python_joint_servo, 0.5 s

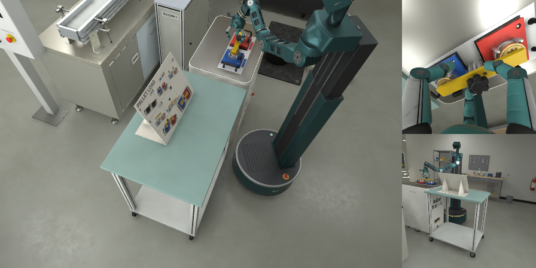R joints 77 57 63 41 -106 117, 272 -536 980, 0 -1 -100, -100 -3 0, 70, tips 0 -41 153, 36 21 152, -41 24 153. Torso joints 636. Base. Camera 781 944 2128, -12 -54 -83, -99 15 5
arm.servo_j([1.349, 0.988, 1.102, 0.713, -1.844, 2.041])
arm.gripper.move(0.070)
arm.move_thumb(0.000, -0.041, 0.153)
arm.move_index(0.036, 0.021, 0.152)
arm.move_middle(-0.041, 0.024, 0.153)
torso.move(0.636)
base.move(0.000, 0.000, 0.000)

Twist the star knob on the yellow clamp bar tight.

arm.servo_j([1.392, 0.971, 1.151, 0.745, -1.919, 2.015])
arm.gripper.move(0.058)
arm.move_thumb(0.000, -0.035, 0.152)
arm.move_index(0.029, 0.016, 0.151)
arm.move_middle(-0.033, 0.019, 0.152)
